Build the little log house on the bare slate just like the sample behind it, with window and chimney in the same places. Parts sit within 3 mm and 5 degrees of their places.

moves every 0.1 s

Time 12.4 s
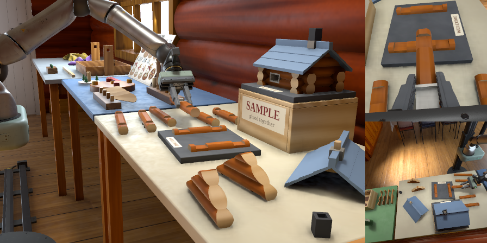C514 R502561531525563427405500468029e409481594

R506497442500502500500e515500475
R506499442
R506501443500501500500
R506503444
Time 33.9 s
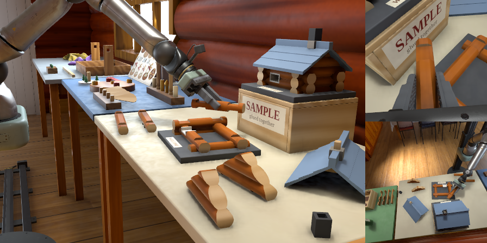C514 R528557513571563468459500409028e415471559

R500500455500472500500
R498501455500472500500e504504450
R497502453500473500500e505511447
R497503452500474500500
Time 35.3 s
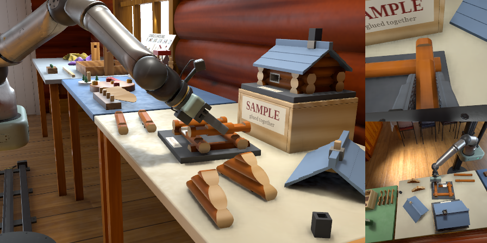C514 R525563474575563522528500404028e421488517

hold
R501505500
R501510501499499500500
R501511501
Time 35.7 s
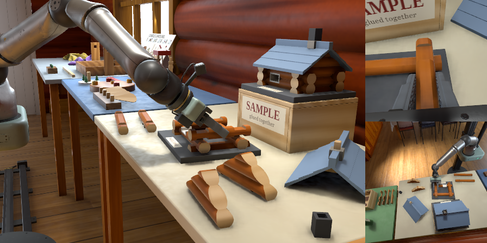C514 R525566474575563522529499404028e421489517

R500509500
R500508499
R500505500
R500502500
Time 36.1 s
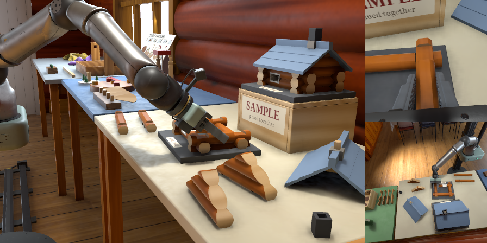C514 R525569474575563522529499404028e422491516

R500500500500500500516
R500500500
hold
hold
R500499500
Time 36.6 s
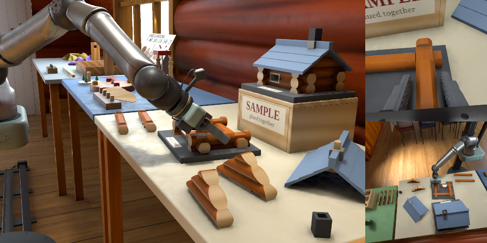C514 R525569474575563522529499404044e422491516

R500494500
R499489501
R497483502500502501500
R494481505500504501500
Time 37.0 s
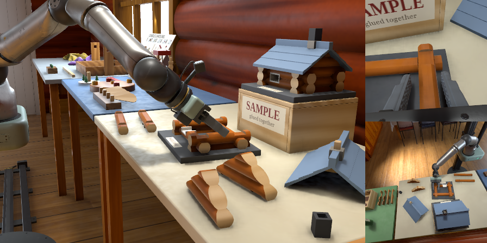C514 R525564474575563521528499404044e421488517

R485481514500509501500
R475484522499514502500
R466486529499519504500
R461490531500523505508
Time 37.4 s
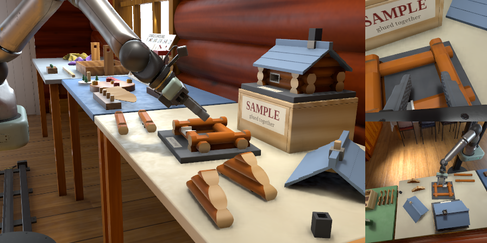C514 R512556485575566502503499400049e412471531

R460493532500525505500
R461495531501525505500
R461497531502526505500
R461499530502527505500
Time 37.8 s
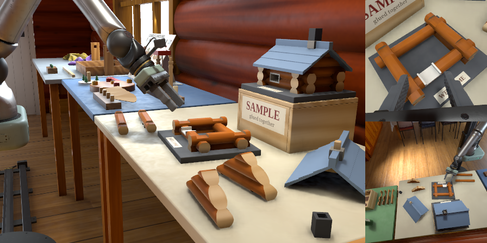C514 R495554499566571476465501406052e397456547

R462500531501527504500
R461501532501527504500e475485510
R460504533502527503500e480489509
R460505532501527502500
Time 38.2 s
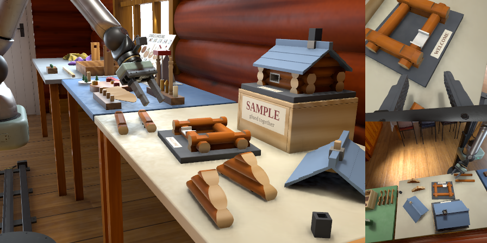C514 R478554513548574454431501428052e386449553

R462506534500527501500
R461507535499526499500
R461510535496525498500
R464513534493523498500
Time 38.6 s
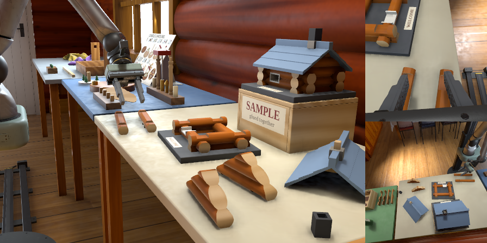C514 R460558528529572436409500459052e383448562

R470515529493518498500
R477515522494513498500
R486513514497509499500
R493511508499506500500
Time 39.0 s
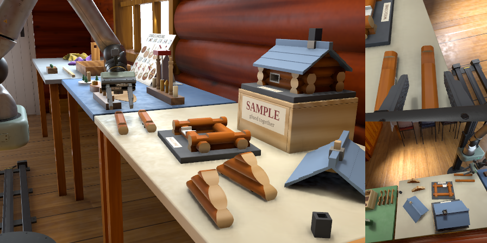C514 R452563537518566427403500476052e387452571

R497506503
hold
hold
hold
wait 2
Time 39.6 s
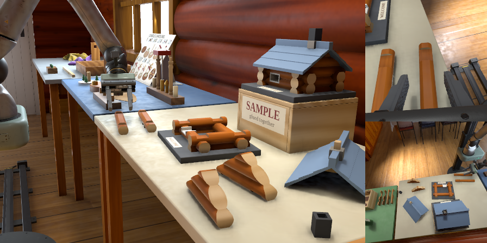C514 R451565537517566427403500477052e388453572

R501507500499500500500
R500514500
R500520500
R500522499
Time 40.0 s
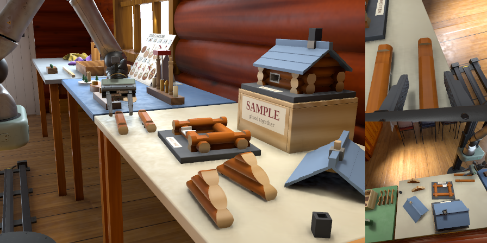C514 R451569537517565426403500478052e392456574

R500519500
R499512500
R500506500
R501502500500500500460
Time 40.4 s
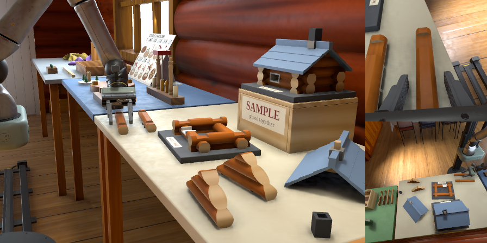C514 R451576537517565426403500477052e396459577

R500500500500500500460
R500500500500500500460
R500500500500500500490
R500499500500500500490
R500494500500500500490
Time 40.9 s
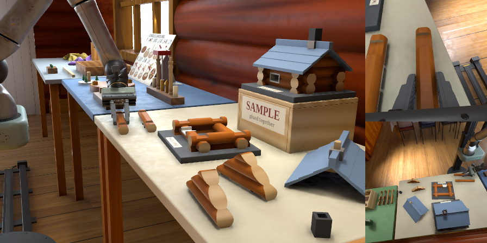C514 R451576537517565426403500478028e396459577

R501487500
R506478497
R515471492
R528471484
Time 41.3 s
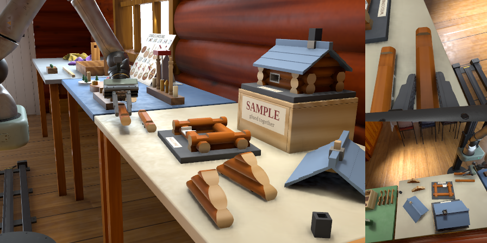C514 R453569536517565426403500477028e392455573

R541475477500499500500
R548482473
R551487471499498499500
R552491471
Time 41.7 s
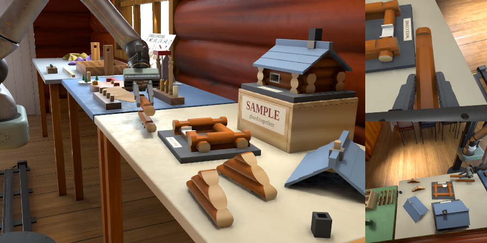C514 R475558524518565426403500476028e398458567

R552493471500498499500
R553495471
R553496471500498500500
R553498471
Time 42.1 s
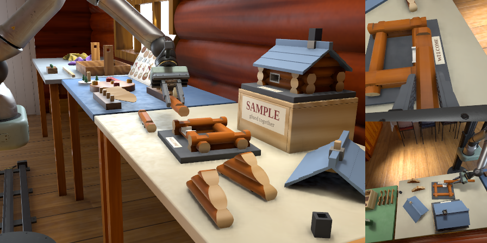C514 R498555511519566427403499474028e411467561

R553500471500498499500
R551502472500498499500
R549503474500498499500
R541506478
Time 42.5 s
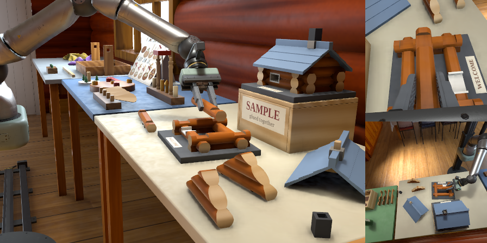C514 R518556500520566427404500473028e425484552

R532508483
R521509489
R511509495499499500500
R504505498
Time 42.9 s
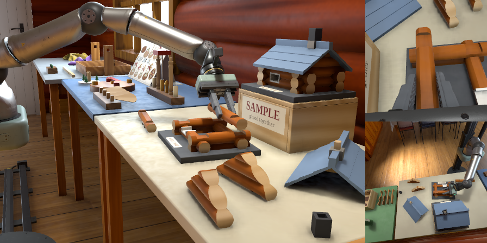C514 R530559493521565427404500472028e431496547

hold
hold
hold
R500505500
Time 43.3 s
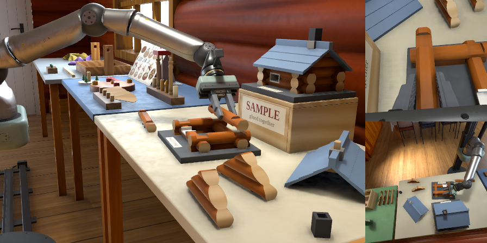C514 R530560493521565427404500472028e432496547

R501509500
R501511500
R500509500
R500507500
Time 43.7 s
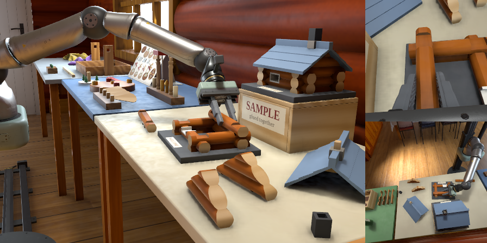C514 R530564493521565427404500472028e432498547

R500505500
hold
R500500500500499500515
R500500500
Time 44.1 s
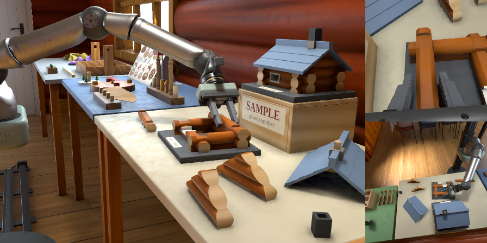C514 R531565493522565427404500471043e433499547

hold
hold
R500499500
R500494500
R500487502501499500500
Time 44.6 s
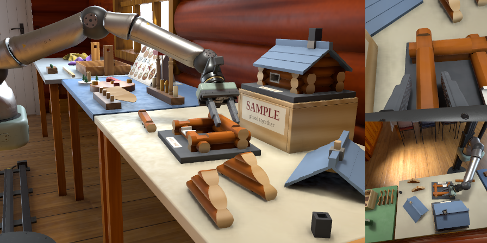C514 R531564493522565427404500471043e432498547

R500479510501493500500
R499474520500486501500
R495476535500479501500
R492483545501475501500
